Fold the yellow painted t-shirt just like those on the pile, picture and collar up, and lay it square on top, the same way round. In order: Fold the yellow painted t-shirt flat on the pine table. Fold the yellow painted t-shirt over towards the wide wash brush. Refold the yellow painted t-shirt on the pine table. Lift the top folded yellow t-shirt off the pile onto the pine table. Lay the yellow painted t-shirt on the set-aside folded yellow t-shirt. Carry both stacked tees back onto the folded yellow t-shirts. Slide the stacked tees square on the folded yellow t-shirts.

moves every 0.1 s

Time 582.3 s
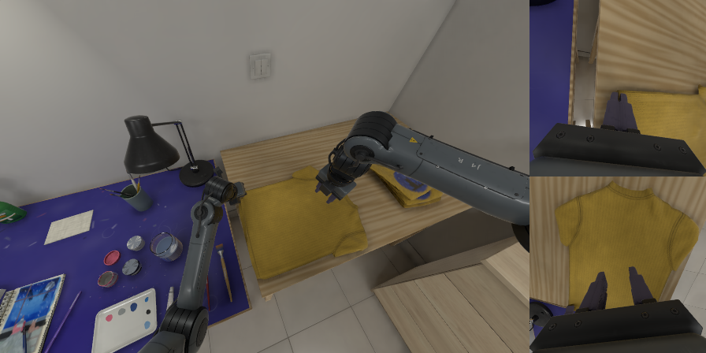C553 R551628327501598517561513422040e603555266 L475662351519587546594470518003e448645243 E502552

R520500492500504500500 L523500503500505500500 B500500520
R521500491500504500500 L525500503500504500500 B500500521
R522500491500504500500e516496487 L525500502500504500500 B500500523
R522500490500505500500 L526500502500505500500 B500500523
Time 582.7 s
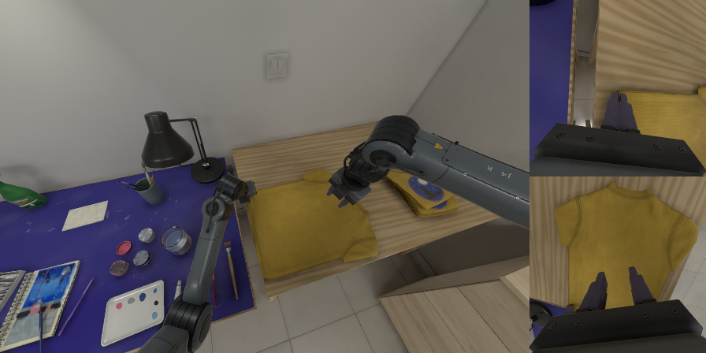C553 R559628324501599517557513419040e609555262 L484662352521587545595470513003e450643245 E502552

R522500489500505500500 L526500502500505500500 B500500523
R521500489500504500500 L527500501500505500500 B500500523
R521500489500504500500e514498486 L526500500500505500500 B500500523
R520500489500505500500e513496486 L525500500500504500500 B500500523
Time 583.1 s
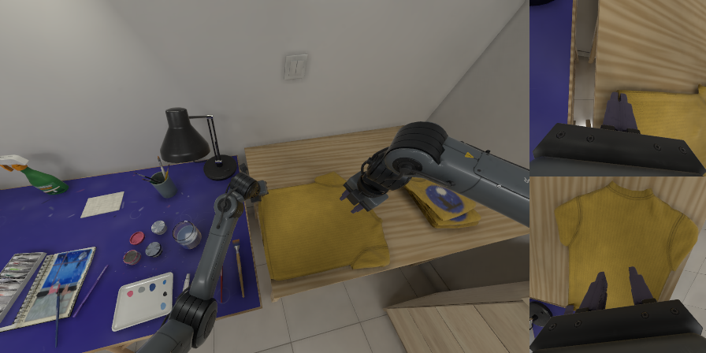C553 R569628318503598517550514415040e617555254 L498662352525587543595470505003e454640249 E502552

R520500489500505500500e513499486 L525500500500504500500 B500500522
R519500489500504500500e512499486 L524500499500504500500 B500500521
R518500489500504500500e511499486 L522500499500504500500 B500500519
R516500489500504500500e510499487 L521500498500504500500 B500500518
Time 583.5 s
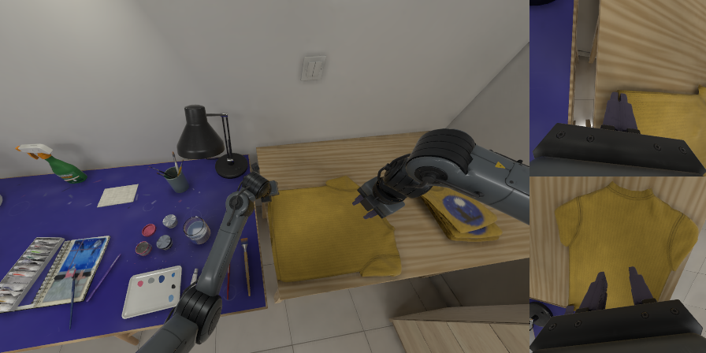C553 R578628313504598517544514411040e623554248 L508662352528587541595470499003e457638251 E502552

R514500490500503500500e509499488 L520500498500504500500 B500500517
R513500491500503500500e508500489 L517500499500503500500 B500500516
R512500492500503500500e507500490 L515500499500502500500 B500500514
R510500493500502500500e505499492 L513499498500502500500 B500500512
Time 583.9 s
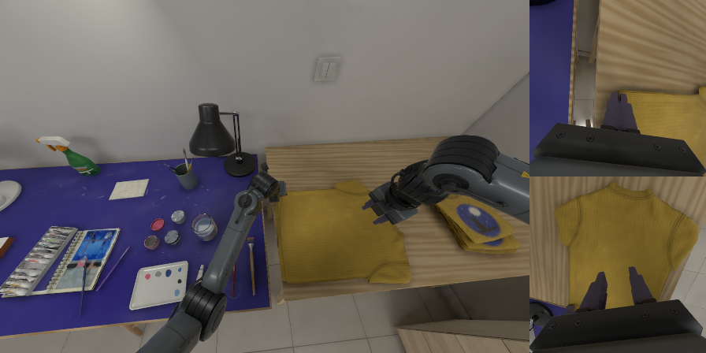C553 R583628309505598517540514409040e626554242 L516662351530587540595470494003e460636252 E502552

R508500494500502500500 L511499499501502500500 B500500510
R506500495 L509501499500502500500 B500500507
R504500497500501500500 L505501499 B500500505
R503500499 L503500499
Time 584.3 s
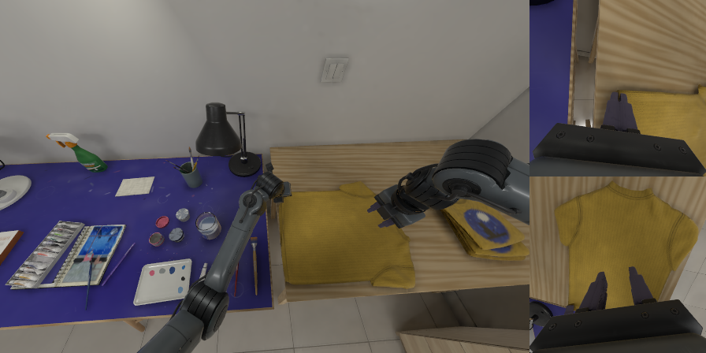C553 R586628307505598517538514408040e628554240 L520662351531587539595470492003e461635252 E502552

L501500500
hold
hold
R502502506500501500504e498496502 L500500500
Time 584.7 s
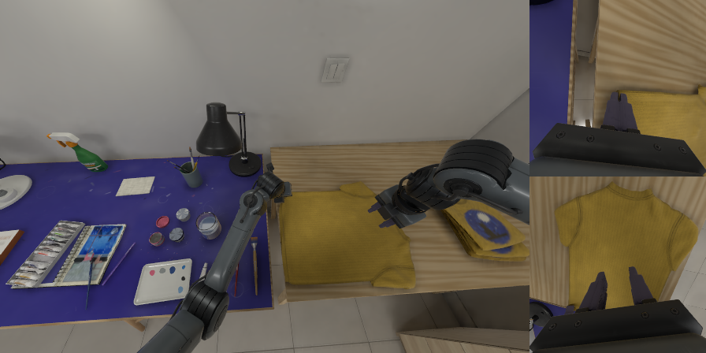C553 R587628306505598517538514408040e628554239 L520662350531587539595470492003e461635253 E502552

R504504513500502500500e495492505
R506504517500503501500e494492506
R507504518500503501500e493492507
R507505519501503500500e491490508
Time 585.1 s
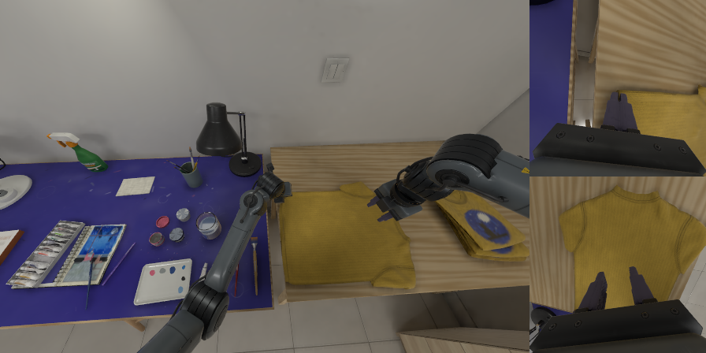C553 R589630312505599516534514407042e626551242 L520662350531587539595470492003e461635253 E502552

R507506520501504500500e490490509
R507505521501504501500e491495510
R508506522501504501500
R509507523501504500500
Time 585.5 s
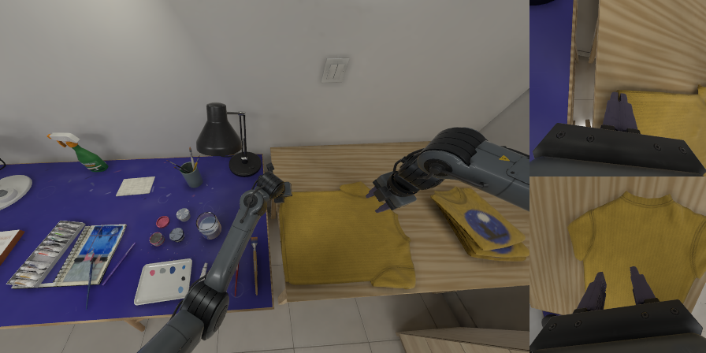C553 R593633323505598517528515405044e621549247 L520662350531587539595470492003e461635253 E502552

R509507524500504500500
R508506524500504501500
R508506525501504501500
R509507524501504500500
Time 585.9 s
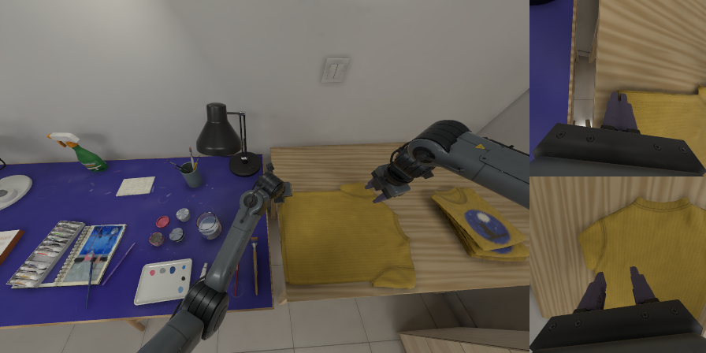C553 R597636333505598517522516404044e616551254 L520662350531587539595470492003e461635253 E502552

R509507524501504500500
R508506523501504500500
R508506523501505501500
R508506522501504501500
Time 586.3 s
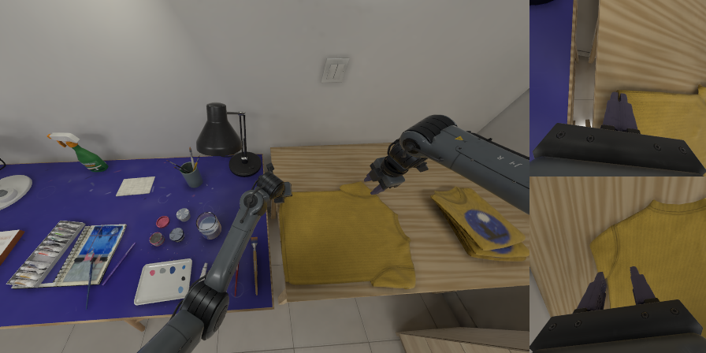C553 R601639344505598518515517403044e610554261 L520662350531587539595470492003e461635253 E502552

R507506521501503500500
R507505520501504500500
R506505518
R506504516500503500500
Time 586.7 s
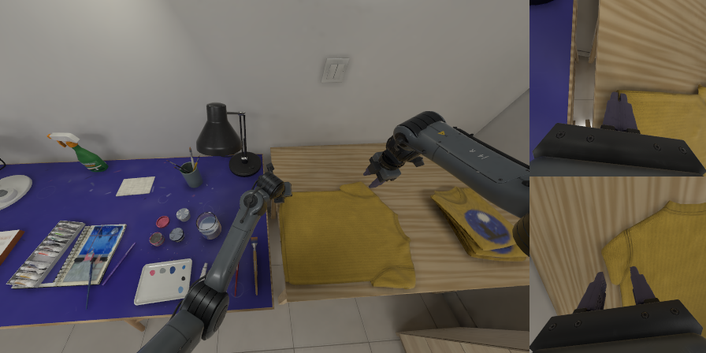C553 R604641352506598518510517402044e602558267 L520662350531587539595470492003e461635253 E502552

R505503514500503500500
R503502508
hold
R500500500501500500500
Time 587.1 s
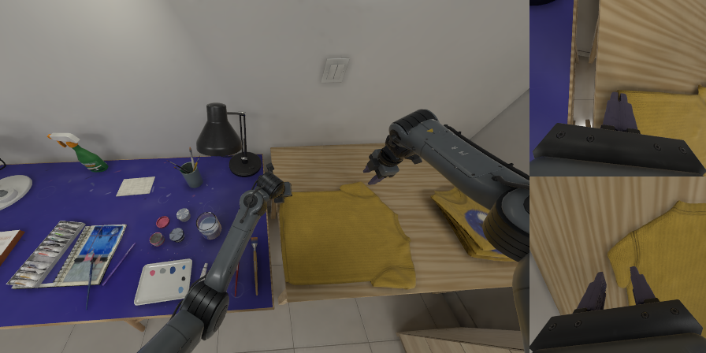C553 R606642356506598518508517402044e596560271 L520662350531587539595470492003e461635253 E502552

hold
hold
hold
R502500500 L501500500
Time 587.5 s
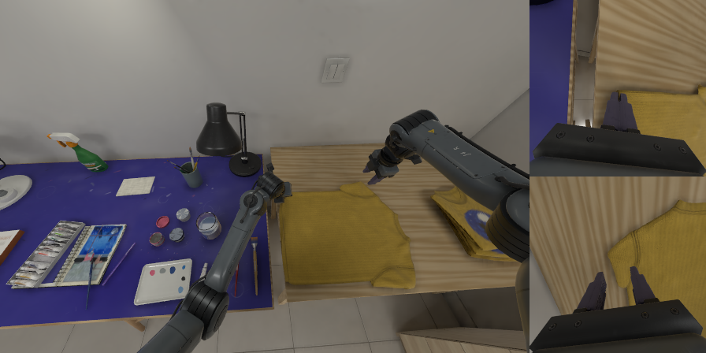C553 R605642356506598519508518402044e597560270 L520662350531587539595470492003e461635253 E502552

R507500496500501500500 L506500499500501500500 B500500504
R512500492500502500500 L511500498500502500500 B500500509
R514500491500503500500 L514500498500503500500 B500500513
R513500491 L513499498 B500500512
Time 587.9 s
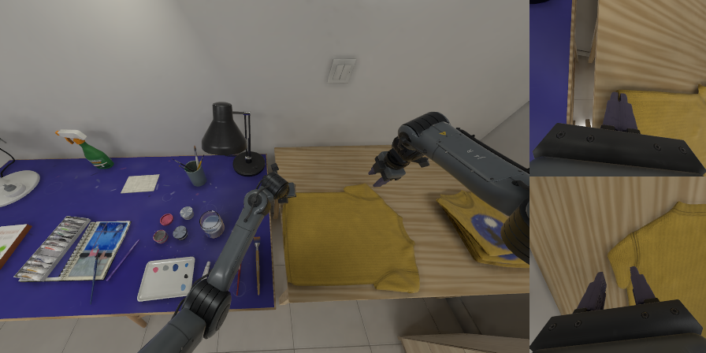C553 R610642353506598518505518402044e601559268 L524662350532587538595470489003e462634253 E502552

R509500494500501500500 L509499499500502500500 B500500509
R505500497 L505500499500501500500
hold
hold
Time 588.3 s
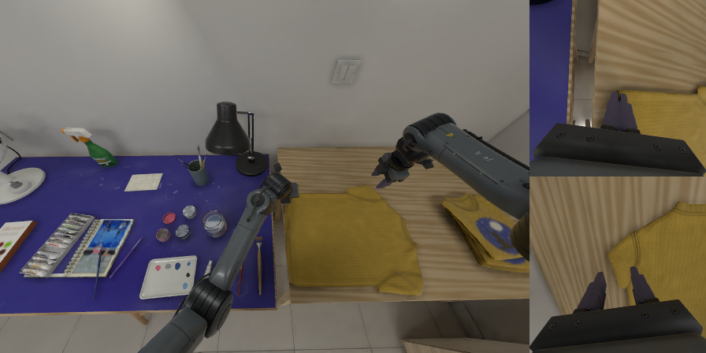C553 R612642352507598518504518402044e603559266 L527662349532587538595470488003e463633254 E502552

L499501500
hold
hold
hold
E490500
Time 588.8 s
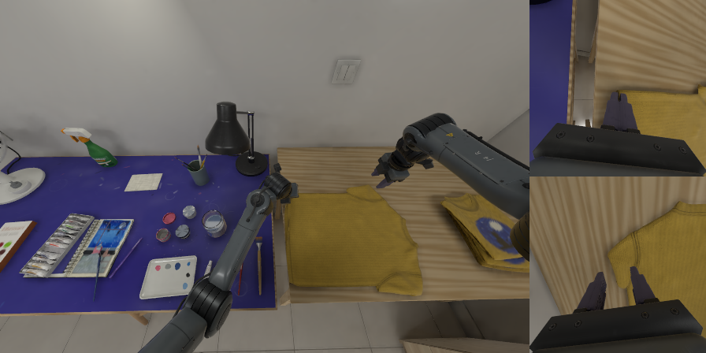C553 R612642352507598518504518402044e603559267 L527662349532587538595470488003e463633253 E502552

E464498
E432496
E406494
E398494
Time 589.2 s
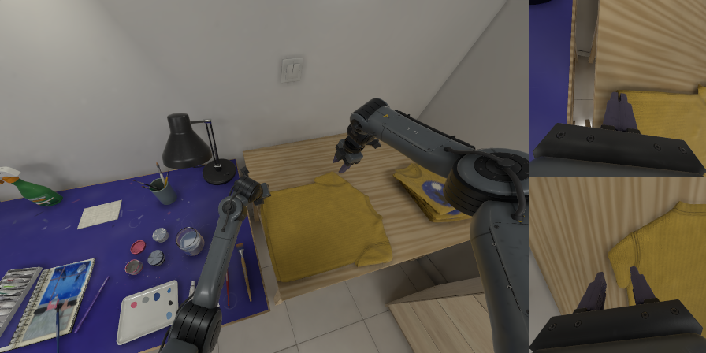C552 R571642380501598519533518407044e588560296 L490662352520587546594470516003e458634242 E485551

E412494
E442496
hold
hold
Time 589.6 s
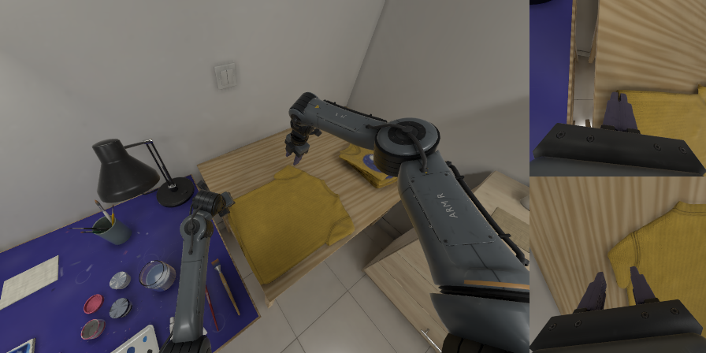C551 R531643394496598519555518418044e568560316 L460663347508587549587470539003e456634232 E470550

hold
hold
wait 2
R500503502500500499494
R499507505500501498500
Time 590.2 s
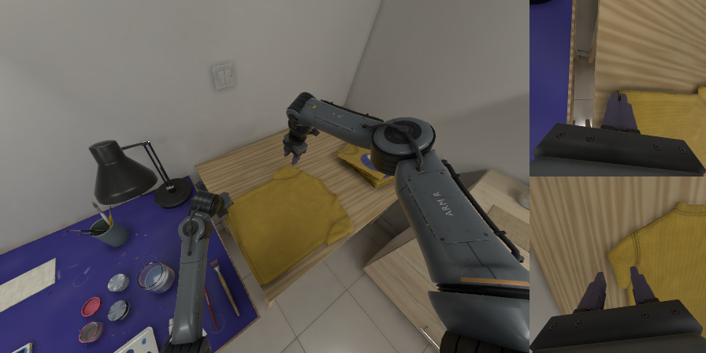C551 R530643394496598519556518419044e567560317 L459663346507587549587470540003e456634231 E470550

R498510506500501497494
R498510507501501497500
R499511507501502497500
R499512507501502496500
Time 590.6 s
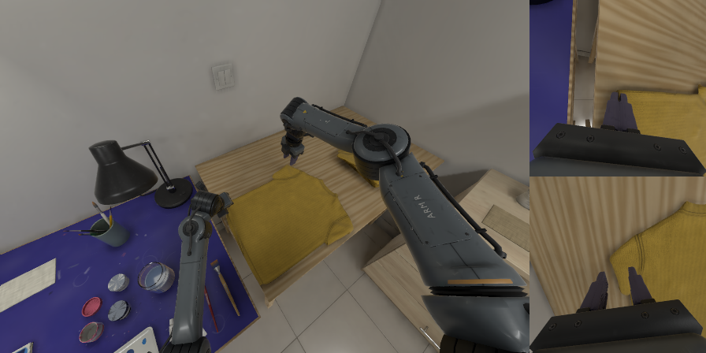C551 R529648397501598519554516418038e558565317 L459663346507587549587470540003e456634232 E470550

R499513507500501496500
R498513506500501496500
R499514505501502496497
R499513505501501497497
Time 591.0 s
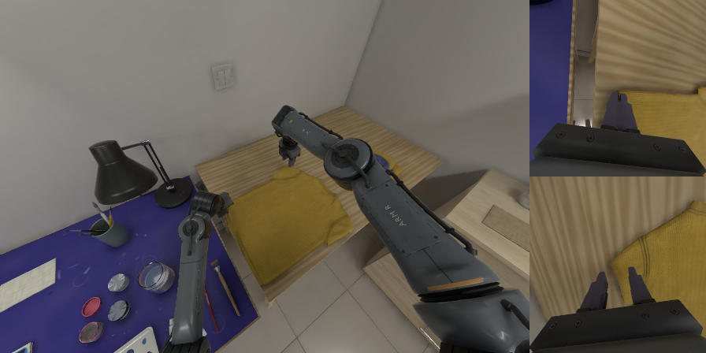C551 R529653399507598519554513417038e546573315 L459663346507587549587470540003e456634231 E470550

R500512505
R499512503500500500497
R500512502
R500511502
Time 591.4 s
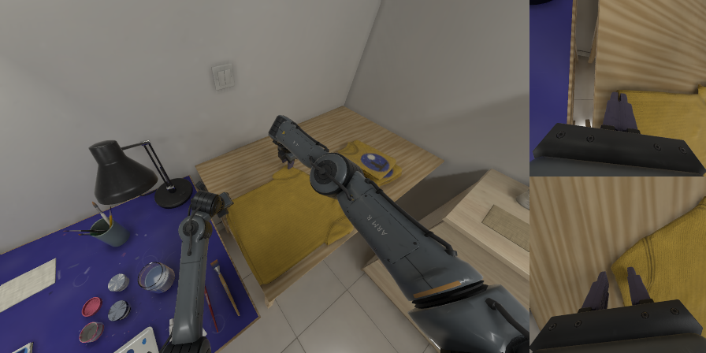C551 R529659401509598519553512416035e540580314 L459663346507587549587470540003e456634232 E470550

R500510501
R500510501
R500509501
R500507501
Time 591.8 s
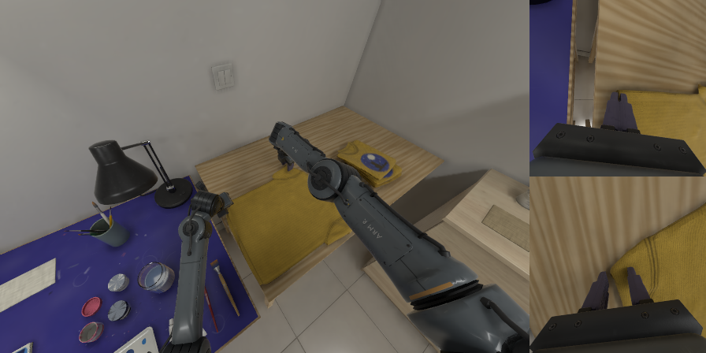C551 R529663401509598520553512416035e540583313 L459663346507587549587470540003e456634231 E470550

R500504500
hold
hold
hold
R501501501
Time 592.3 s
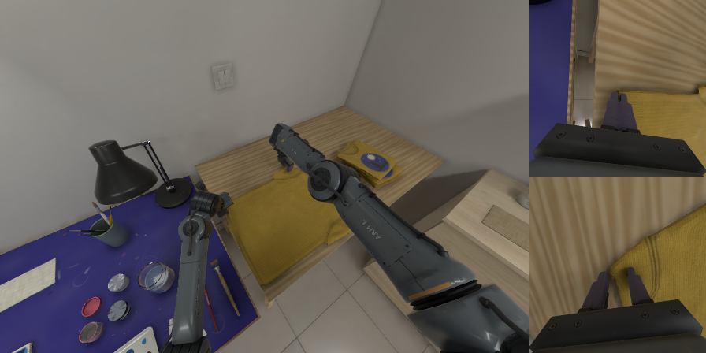C551 R529665401509598520553512416035e540584313 L459663346507587549587470540003e456634231 E470550

R501503501
R500504500
R500504500
hold
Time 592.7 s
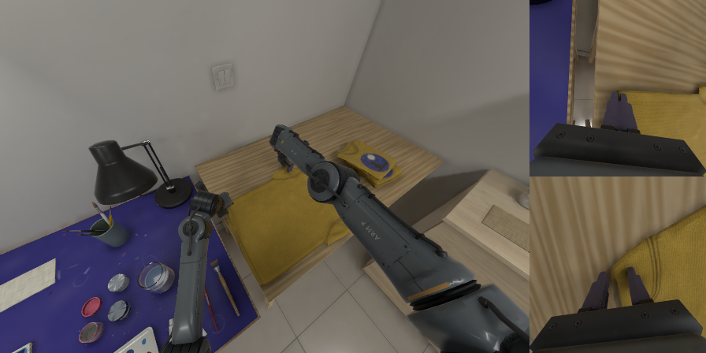C551 R529665402508598520553512416035e540585313 L459663346507587549587470540003e456634231 E470550

hold
Re504495502
Re504495502
R501503499501500500496e505495502
R501504499e507493503
R502505498501500499494e506495503
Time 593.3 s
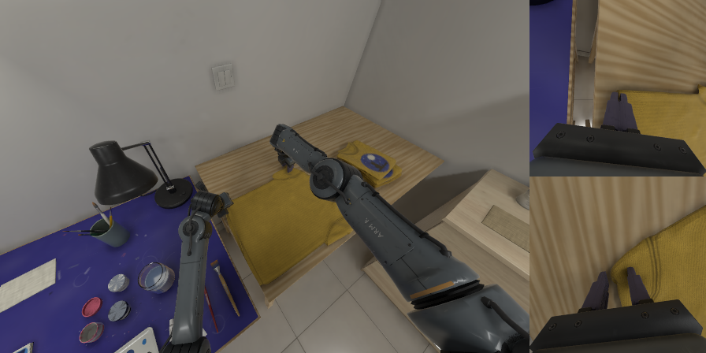C551 R529666402508598520553513416035e541583313 L459663346507587549587470540003e456634231 E470550

R503505497501500499500e507496502
R503506496e507497503
R502506497502500499494e508498502
R503506496e508499503
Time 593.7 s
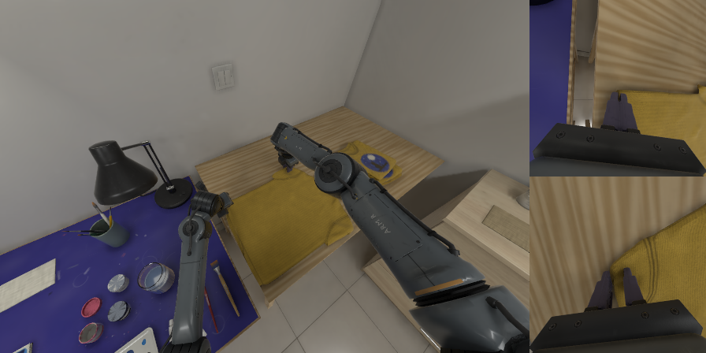C551 R530666401509597522553514417023e544580314 L459663347507587549587470540003e456634231 E470550

R503506496501500500494e510500502
R503506496e509500503
R502506496500500500494e507499503
R502506496e506498502
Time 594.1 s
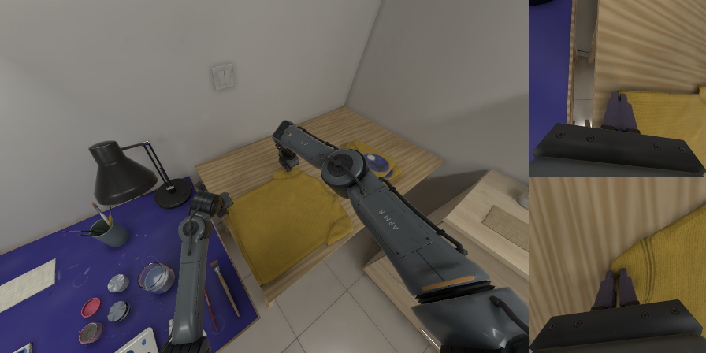C551 R530666400509597523553514417012e548579315 L459663347507587549587470540003e456634231 E470550

R502506496500500500496
R502506495
R502505496500500499497
hold
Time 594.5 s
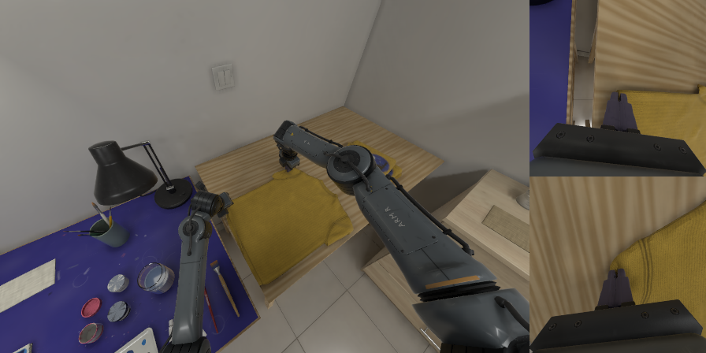C551 R531666399509597523553515417004e550577316 L459663347507587549587470540003e456634231 E470550

hold
hold
hold
R501506497499500500504
hold
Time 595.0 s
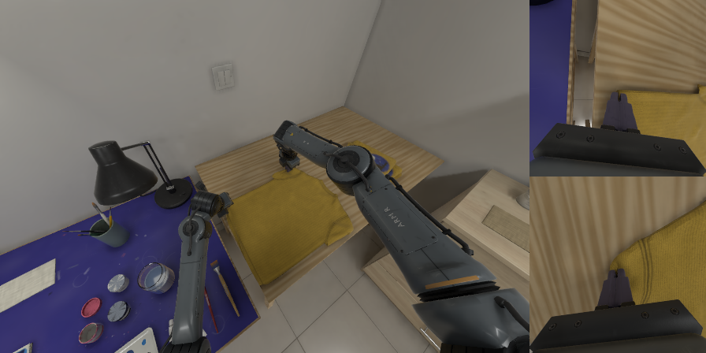C551 R531666399509597523553515417004e550577316 L459663347507587549587470540003e456634231 E470550

hold
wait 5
Le492498502
Le486495504
Le484494505
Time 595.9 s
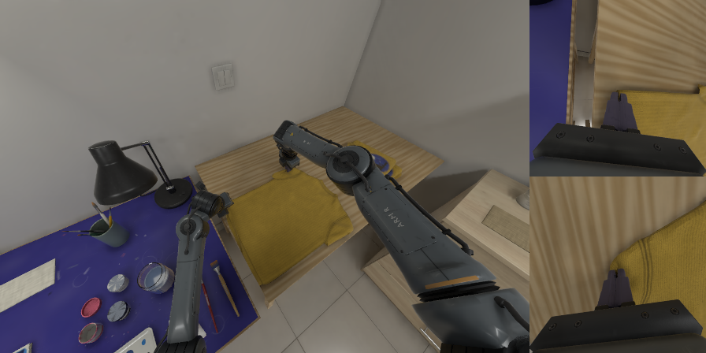C551 R531666399509597523553515417004e550577316 L459663347507587550587470540003e452633232 E470550

Le484492505
Le483491506
Le482489507
Le482488507
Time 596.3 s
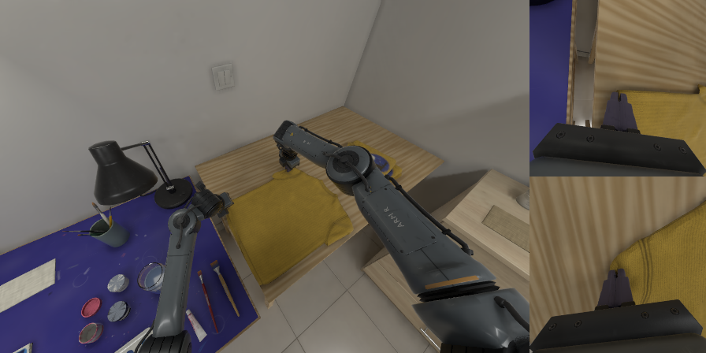C551 R531666399509597523553514417004e550577316 L459663347507587550587470540003e445629235 E470550

Le482486507
Le481485507
Le481484508
Le481482508
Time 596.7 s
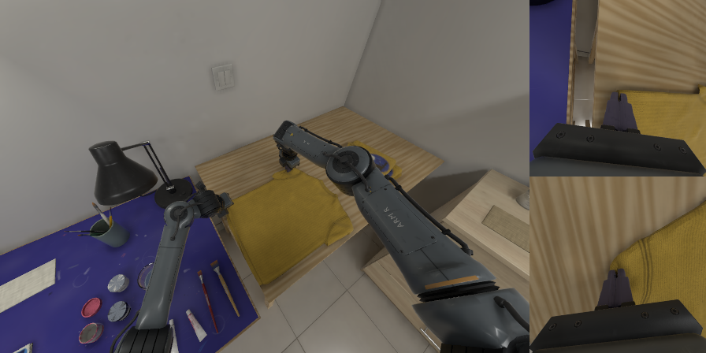C551 R531666399509597523553514417004e550577316 L459663347507586550587470540003e436623238 E470550

Le481481507
Le483480507
L501500499e484479507
Le485478507
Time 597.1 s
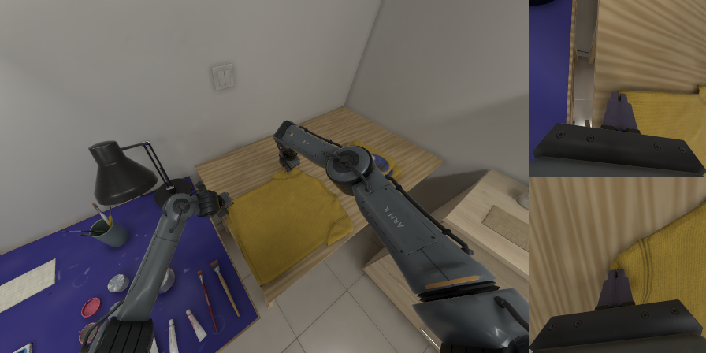C551 R531666399509597523553515417004e550577316 L459663347507586550587470540003e429614241 E470550

Le486478506
Le487477506
Le489476506
Le490474506
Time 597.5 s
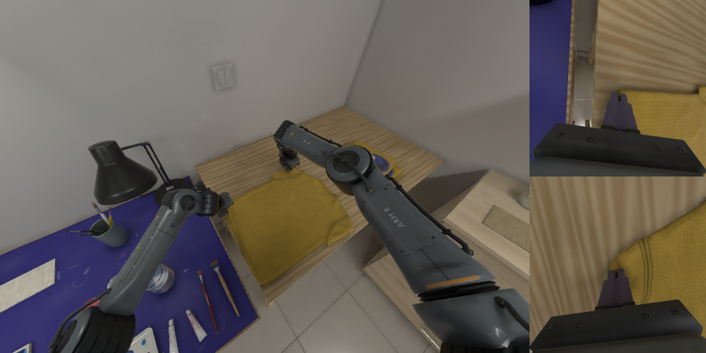C551 R531666399509597523553514417004e550577316 L459662347507586550586470540003e423604244 E470550

Le492475506
Le493475505
R502505497 Le495475505
R502503496500499500500 L500499497500503502500
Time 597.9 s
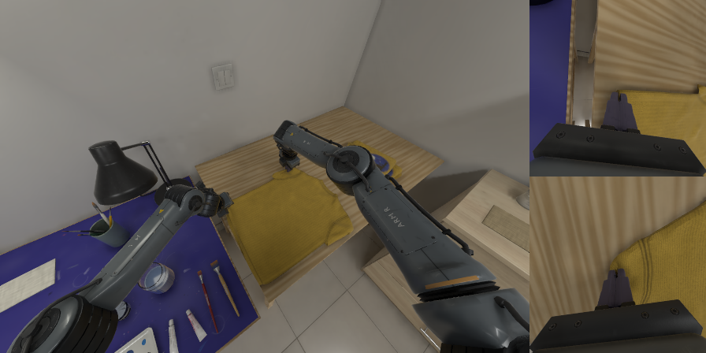C551 R531666399509597523553515417004e550577316 L459663347507586550586470540003e420593246 E470550

R502501496 L500498497500506503500
R502500496 L502497497500507503500
R502497497501500500500 L501496498501507504500
R502495498502500501500 L500496499501508504500
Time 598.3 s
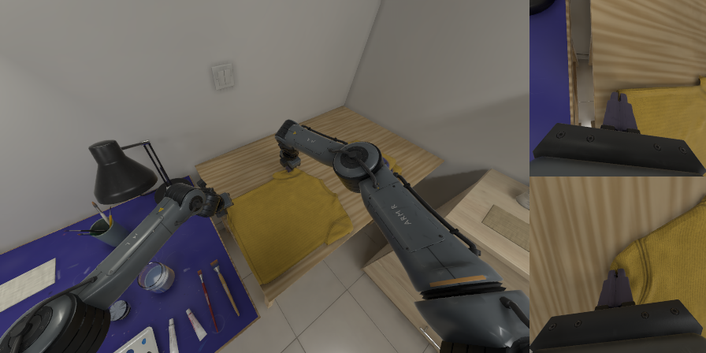C551 R532665398509597524554515417004e554574317 L459661346508586550591474531003e419590247 E470550

R501494498e517496502 L501496499500508504500
R502494497501500501500e515497502 L502496498500508504500e498494500
R502493497502500501500 L501496497501509504500e497491499
R501493497 L501494499501509504500
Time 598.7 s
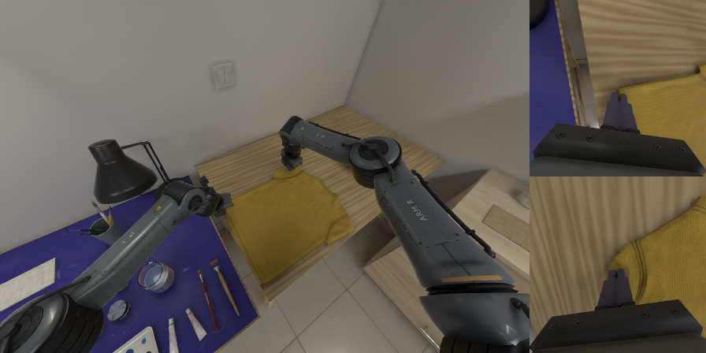C551 R532662397508596526554518418004e562572318 L460659345509586550596480518003e418588247 E470550

R502495496502499501500 L501498498501509504500
R503493496 L502496497501510504500
R503494496502500501500 L503496496501510505500
R502493496502500502500 L502495497501510505500
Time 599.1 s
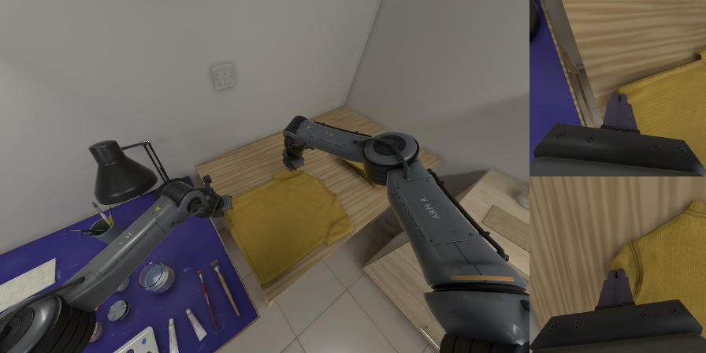C551 R533660395506595529554521419004e569569318 L461658344510586550599486504003e416586246 E470550

R503493495502500502500 L501495497501511505500
R504494495502500502500 L502496496501511505500
R504494494 L502496496501511505500
R504493494501499502500 L502496496501511505500
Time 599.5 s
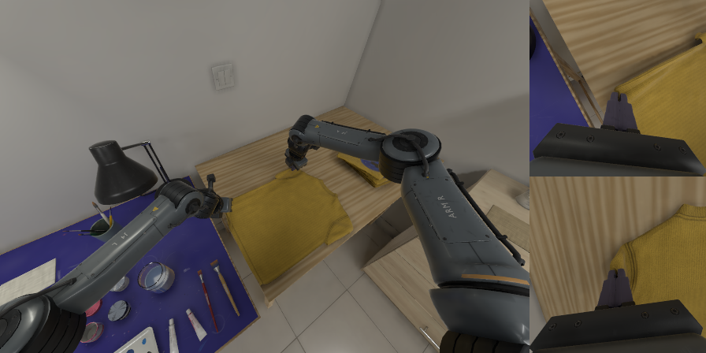C551 R535657393504595532553525419004e576566317 L461656342512586549599493489003e415583246 E470550

R504493494502499502500 L503496496501511505500
R504494494502500502500 L504496495501512505500
R504494493502500502500 L503496495501512505500
R505495492502500503500 L502496495502512506500
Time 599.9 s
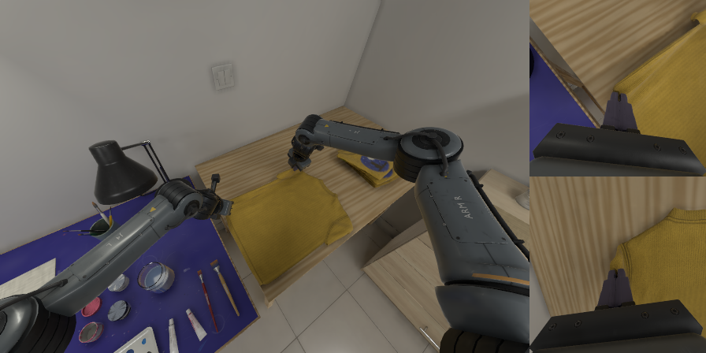C551 R537654390501594535553529421004e584565315 L463654340514586549595502469003e413580245 E470550

R505495492502499503500 L503497494502512506500
R505495493502499502500 L504497494502512505500
R505495492501500503500 L504497495502512505500
R505496492501500503500 L503497494501512506500
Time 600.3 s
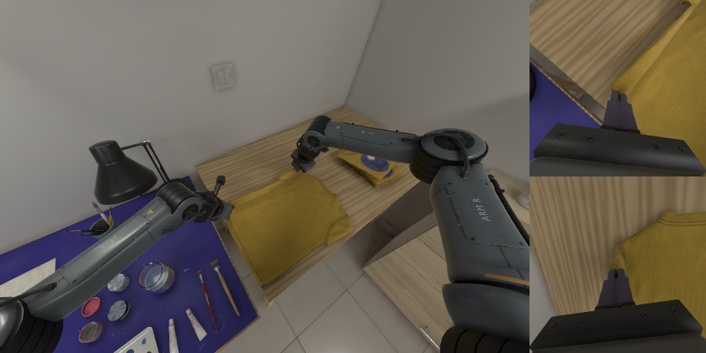C551 R539651386497593537552533422004e593564313 L464652338516586549587511453003e411578244 E470550

R506496492501499503500 L503498494501512506500
R506497491502499503500 L504499494502512506500
R506497491502500503500 L504498494502512505500
R506498491501500503500 L504499493502512505500
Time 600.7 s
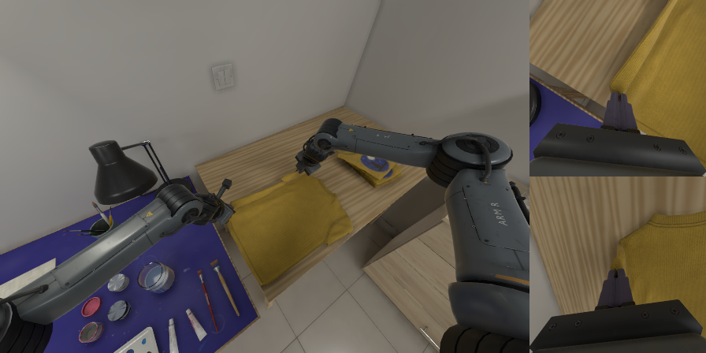C551 R541650382492591540552538423004e601564310 L466651335517586548576520438003e410575244 E470550

R506498491501499503500 L503500493502513506500
R506499491501499503500 L504500494502513506500
R506500491501499504500 L504499494502512506500
R506500491501499504500 L504500493502512506500
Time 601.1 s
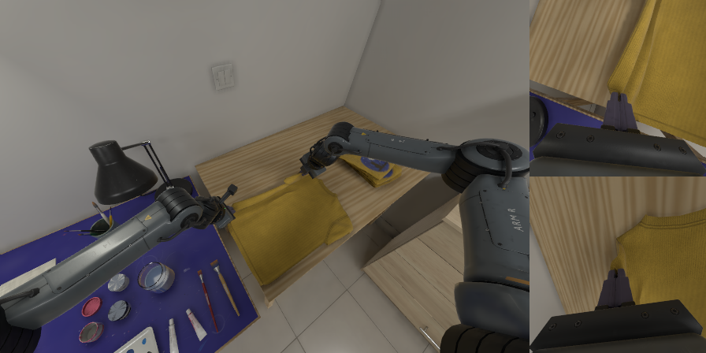C551 R544649378487590541550542424004e608565306 L467651332519586548560529425003e409573243 E470550

R506500491501499504500 L504501493502512505500
R505501491501499504500 L503502494502512505500
R505501491501500503500 L503501494503513505500
R505502492501500502500 L503501494503513505500
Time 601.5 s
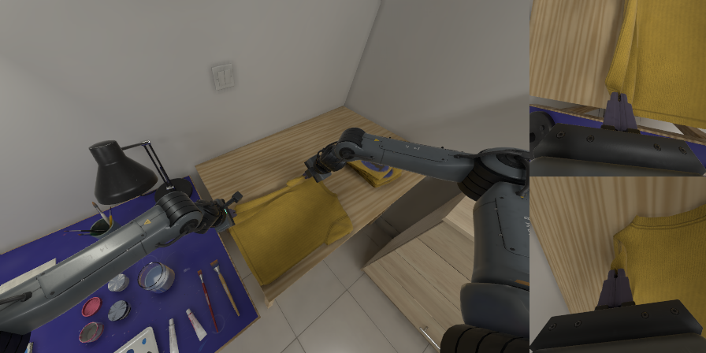C551 R546649374483589542549545425004e615567301 L469652329520586548545535418003e408571242 E470550

R505503492501500502500 L503503494502512506500
R505503492 L504503495502511506500
R506503493502500501500 L504502495503512505500
R505503493 L503503495503512505500
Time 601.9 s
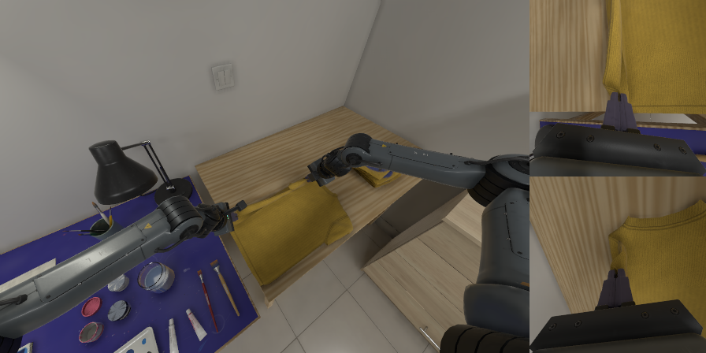C551 R548650371481588544548547426004e620569298 L470653327522585547526542413003e407569242 E470550

R504504492502500501500 L502503495502511505500
R504504493502500501500 L503504495502511505500
R505505494 L504504495503512505500
R504505495502500501500 L503504495503511505500
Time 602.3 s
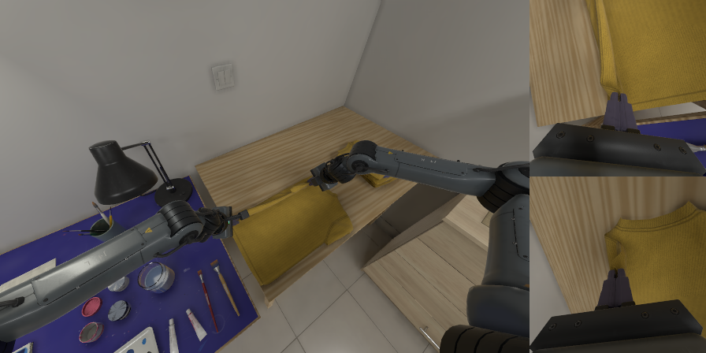C551 R551652367480586546548550428004e623570295 L472654324524585547504547412003e407568241 E470550

R504505494 L501504496502511505500
R504506494501500501500 L502504496502511505500
R503505495502500501500 L503503497503510505500
R503505495 L502504497503510504500
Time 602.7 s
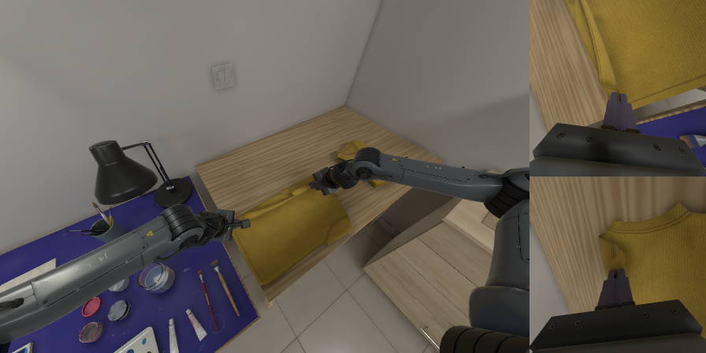C551 R552655365479585549547553429004e626572292 L473656323525585546486550415003e407567241 E470550

R503506496501500501500 L502504497502510504500
R503506496502500501500 L501504497502510504500
R502506496 L502504498502509504500
R502506497501500501500 L501505498502509504500
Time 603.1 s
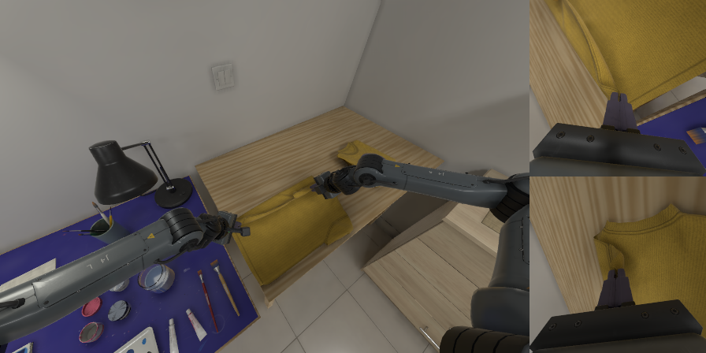C551 R553658363478584550546554430004e628573290 L473658321527585545470552420003e407566242 E470550

R502505498501500501500 L501504498503509504500
R502505497502500501500 L501504498503508504500
R502505497 L501504498502508503500
R501505498 L501504498502508503500
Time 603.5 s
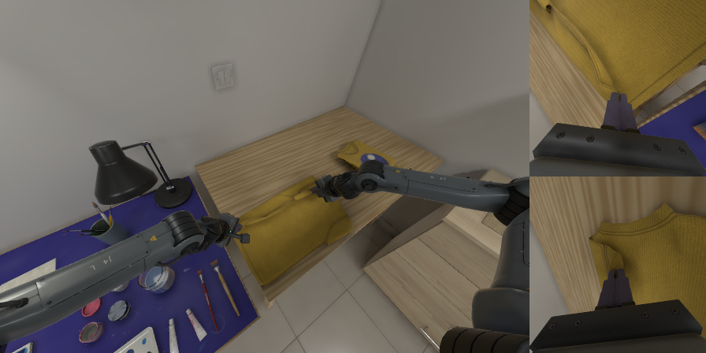C551 R554660362477582552546556431004e629574289 L474660320528585545457553427003e408566242 E470550

R501505498501499500500 L500503499502507503500
R501505499 L500503499502507503500
R501504498501500501500 L501503499502507503500
R500502499
